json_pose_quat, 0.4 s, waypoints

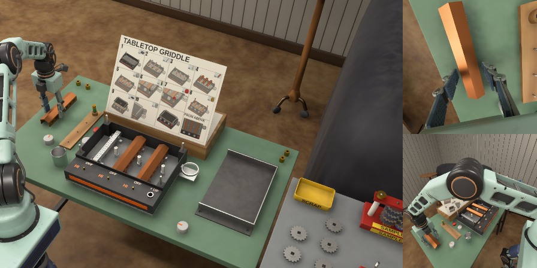R 598 276 31, 0 0 -100, -3 -100 0, 57. Base. Camera -466 -659 1241, 69 20 -70, 35 -93 8
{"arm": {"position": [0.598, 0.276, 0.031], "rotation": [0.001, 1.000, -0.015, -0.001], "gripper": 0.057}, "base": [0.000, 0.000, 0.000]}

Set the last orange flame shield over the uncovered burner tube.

{"arm": {"position": [0.598, 0.276, 0.026], "rotation": [0.000, 1.000, -0.015, 0.000], "gripper": 0.037}}
